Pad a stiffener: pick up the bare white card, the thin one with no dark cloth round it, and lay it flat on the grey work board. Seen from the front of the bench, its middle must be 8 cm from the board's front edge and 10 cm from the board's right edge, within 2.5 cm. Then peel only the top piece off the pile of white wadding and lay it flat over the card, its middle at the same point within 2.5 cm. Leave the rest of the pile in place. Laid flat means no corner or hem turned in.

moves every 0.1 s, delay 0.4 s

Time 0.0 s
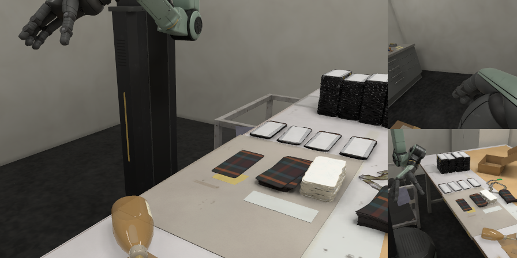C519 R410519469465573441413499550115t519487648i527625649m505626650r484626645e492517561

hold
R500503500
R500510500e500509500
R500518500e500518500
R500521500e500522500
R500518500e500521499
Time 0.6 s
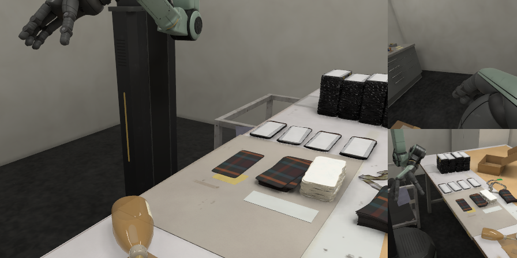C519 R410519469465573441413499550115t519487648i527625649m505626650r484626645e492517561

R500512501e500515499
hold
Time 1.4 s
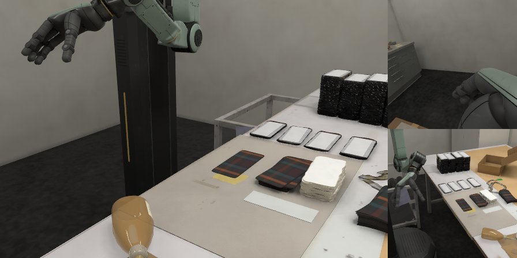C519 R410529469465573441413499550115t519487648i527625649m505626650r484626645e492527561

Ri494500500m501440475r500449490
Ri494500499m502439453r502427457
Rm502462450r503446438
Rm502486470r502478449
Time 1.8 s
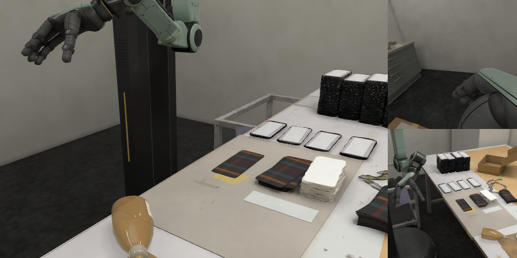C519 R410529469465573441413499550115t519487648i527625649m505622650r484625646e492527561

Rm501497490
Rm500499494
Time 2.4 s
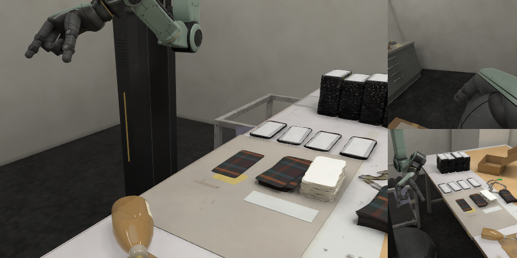C519 R410529469465573441413499550080t520487647i520620650m508553594r486549581e492527561

R527510485504492498500t500511500i500491499
R533514481505490497500t500511500i500490500
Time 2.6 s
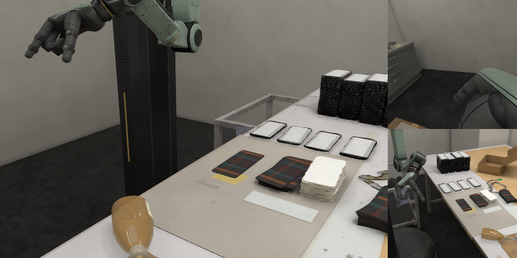C519 R410529469465573441413499550079t520488648i520619650m507553590r486549580e493527561

R539516478506488497500t500511500i500490497
R542517477506487497500t500509499i500490491
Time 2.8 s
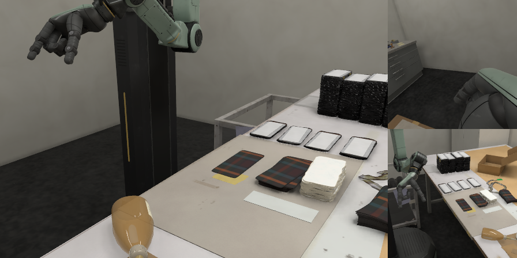C519 R414530468468574441411499546071t520493649i520614650m508552590r486549580e493527561

R543517477506487496500t500509494i501490486
R543517477506487496500t501511486i501495490
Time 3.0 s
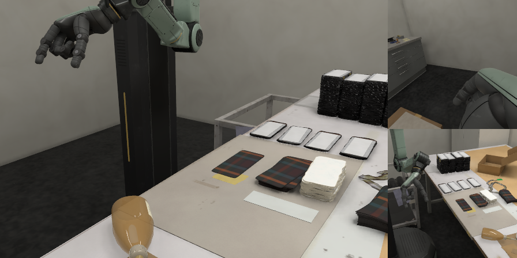C519 R420533464473577442409499540061t520500649i520608650m508552589r486549580e493527561

R542517476506486497500t501510483i501497492
R542516476506486497500t501508493i501497497
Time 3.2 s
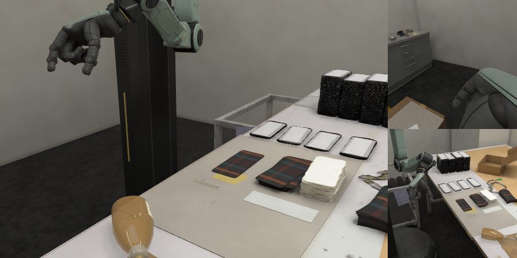C519 R430537459480580444405499532050t520507649i520600648m508552589r486549580e494527561

R543516476506487497500t499507502i502490493m500500498r500500497
R544516476505487497500t500500499i500499497m500501500r501500500
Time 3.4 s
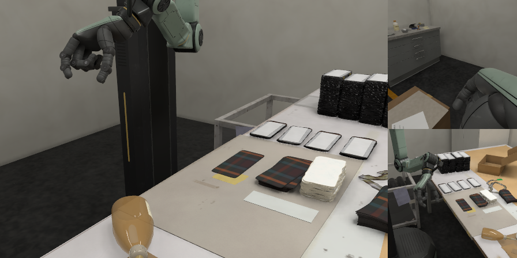C519 R440541454487583446403500523040t520513645i520593638m508552589r486549580e494527559

R544516476505487498500t500502497i500499500m500501500r501500500
R543515476504487498500t501498494i499505501m500500501
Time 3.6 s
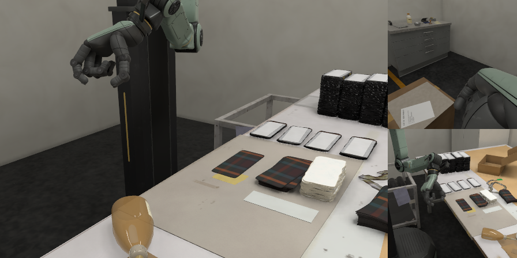C519 R449545448494586449401501512032t521521633i521592634m508552589r486549580e494527557

R543515476504487498500r500500501
R543515476504487498500
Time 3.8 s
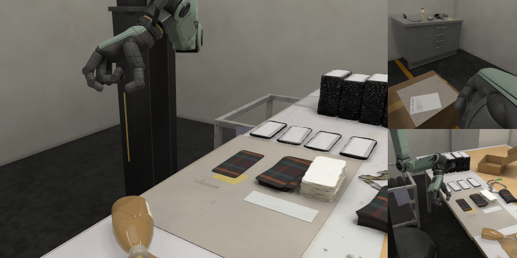C519 R459549443500588453400502503026t521524636i522586631m508552588r486549578e495526554

R543514476503487499500
R544514476502487499500
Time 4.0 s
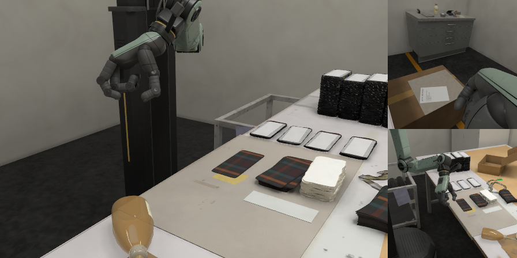C519 R469552438505590457400503494027t521524633i522588632m508553589r487549579e496526550

R545513476501487499500
R544513476501487500500
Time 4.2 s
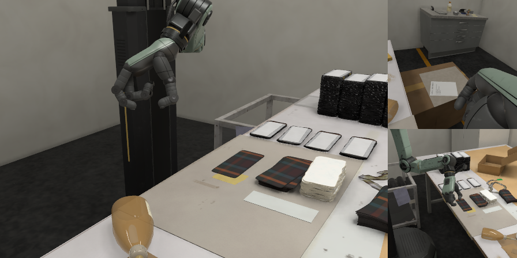C519 R479556433510591460401504484029t522523630i522590631m508553589r487549580e497525546

R545513476500487501500
R545512476499487501500
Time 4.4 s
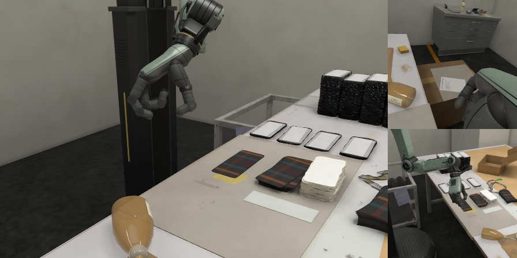C519 R489559427514592464403505474030t522523630i522591631m508553589r487549580e499524542

R545511476498488501500
R545511476498488501500
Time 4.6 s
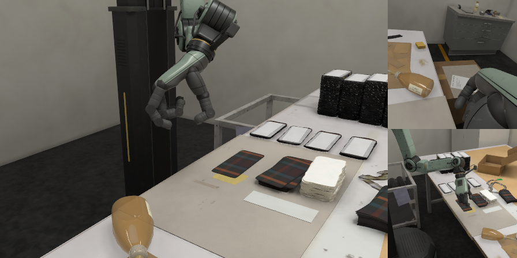C519 R499562422518593466406505465030t522522630i522591631m508553589r487549580e501523538

R545511476498487501500
R544512476498487501500
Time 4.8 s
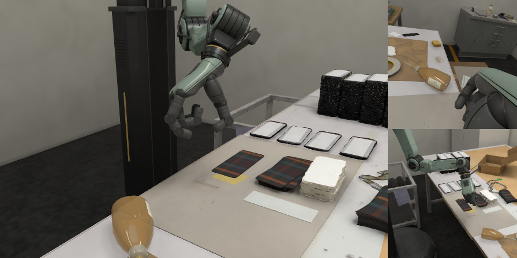C519 R509566417520593469410504456030t522522630i522591631m508553589r487549580e504521534

R543514476499488501500
R533519482499491500500
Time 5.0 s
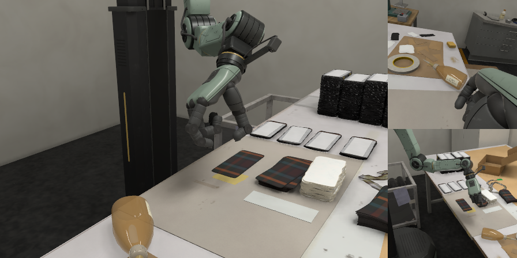C519 R519568411521593470415503448030t522522630i522591631m508553589r487549580e507519529

R520524489498494500500
R509523495
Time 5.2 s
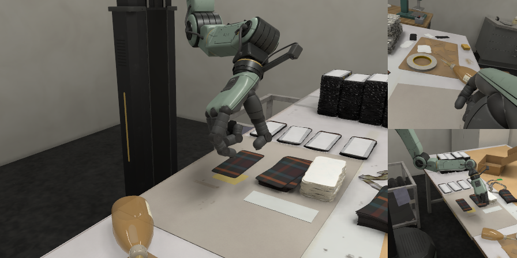C519 R529571406523593471420501440030t522522630i522591631m508553589r487549580e510517524

R503518498
R500510499
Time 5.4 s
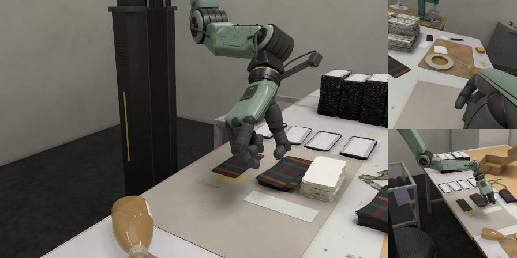C519 R539574401525593473426500433030t522522630i522591631m508553589r487549580e514513519

hold
R499500500
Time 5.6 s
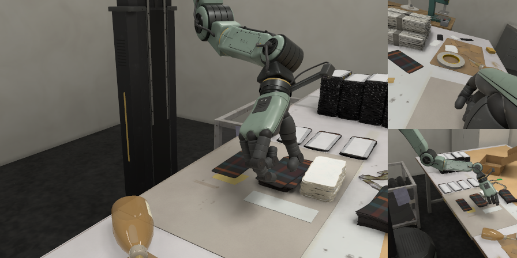C519 R542580399525593473428499430030t522522630i522591631m508553589r487549580e515512517

hold
hold
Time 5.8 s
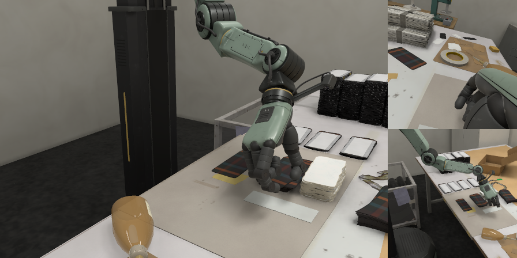C519 R543584399525593473428499430030t522522630i522591631m508553589r487549580e516511516

R500505503
R500511506
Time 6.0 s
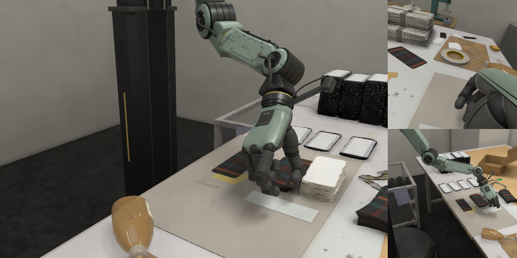C519 R543584399526593472428499430030t522522630i522591631m508553589r487549580e516511516

R501517508
R501520507
